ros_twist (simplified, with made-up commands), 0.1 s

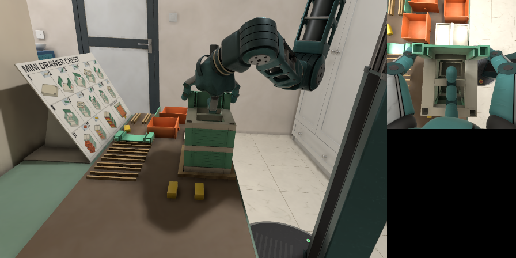R 324 204 167, 22 -50 -84, -96 3 -27, 96, tips 0 -81 152, 65 38 152, 11 -7 130. Base. Camera 138 769 345, 35 -86 -38, -92 -40 5

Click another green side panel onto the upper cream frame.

twist: {linear: {x: 0.000, y: 0.000, z: 0.000}, angular: {x: 0.00, y: 0.00, z: 0.00}}
gripper: {position: 0.083}
thumb: {thumb_x: 0.000, thumb_y: 0.050, thumb_z: 0.020}
index: {index_x: -0.020, index_y: -0.010, index_z: 0.010}
middle: {middle_x: 0.000, middle_y: 0.000, middle_z: 0.000}
cmd_vel: {linear: {x: 0.000, y: 0.000}, angular: {z: 0.00}}
